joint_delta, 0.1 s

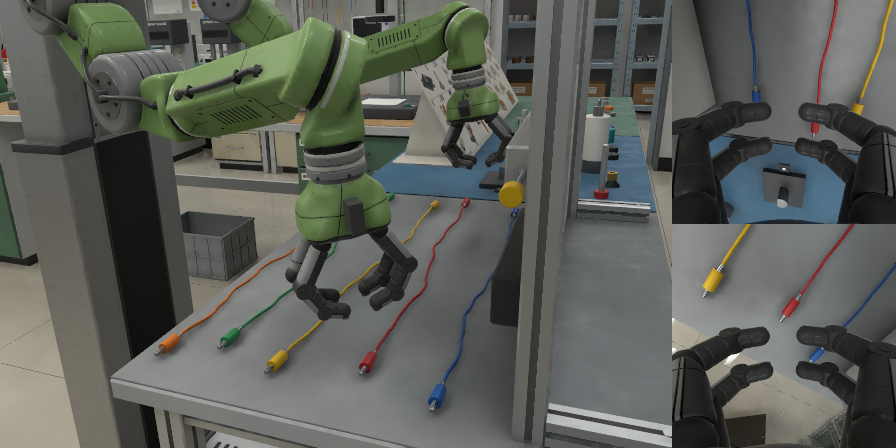R joints 17 -5 39 69 141 124 81, 497 -303 89, 7 6 -100, 77 63 9, 21, tips 18 -19 131, 18 18 131, -18 18 131, -18 -18 131. L joints 12 -4 35 75 143 118 129, 525 283 98, 18 0 -98, -98 0 -18, 22, tips 18 19 131, 18 -18 131, -18 -18 131, -18 18 131. Torso joints 806. Base. Camera 719 -853 395, -38 86 -33, 92 39 -5

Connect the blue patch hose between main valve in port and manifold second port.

R504530461495525460613501t500500500i500500500m500500500r500500500 L509511468504549425531501i500500500m500500500r500500500 B500500500
